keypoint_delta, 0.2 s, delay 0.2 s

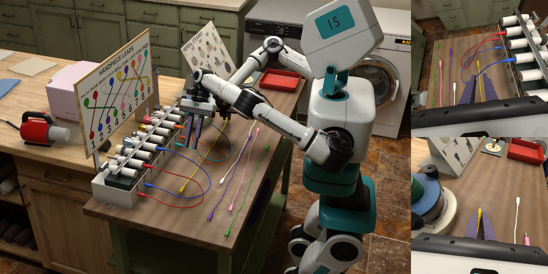R 93 1088 1824, 11 76 64, 98 1 -18, 10. L -60 982 1440, -20 83 -52, -94 0 35, 21. Base. Camera 1119, 0 55 84, 100 0 0

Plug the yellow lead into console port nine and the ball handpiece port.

R518460545509501497489501501 L512498520503507510502507510 B500500500
